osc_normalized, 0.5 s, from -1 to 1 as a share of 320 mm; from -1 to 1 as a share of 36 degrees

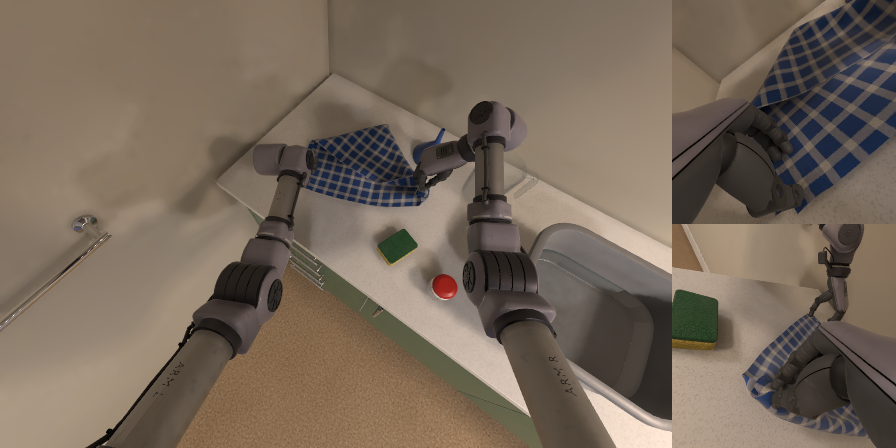R 623 -245 266, -1 0 -100, 4 100 0, 0, tips 14 42 124, 21 54 126, 5 52 127, -11 47 122, -28 48 110. L 706 90 188, 0 0 -100, -90 44 0, 35, tips 15 -22 124, 23 -72 125, 5 -73 125, -13 -73 122, -33 -73 109. Base. Head 0 66. Camera 219 0 910, 41 0 -91, 0 -100 0

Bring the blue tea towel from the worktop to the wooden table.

[0.000, 0.000, 0.000, 0.000, 0.000, 0.000, 1.00, 0.000, 0.000, 0.000, 0.000, 0.000, 0.000, 0.000, 0.000, 0.000, 0.000, 0.000, 0.000, 0.000, 0.000, 0.000, -0.001, 0.001, -0.011, 0.000, 0.000, 0.000, 0.26, 0.000, 0.000, 0.000, 0.000, 0.000, 0.000, 0.000, 0.000, 0.000, 0.000, 0.000, 0.000, 0.000, 0.000, 0.000, 0.000, 0.000, 0.000, 0.000, 0.000]
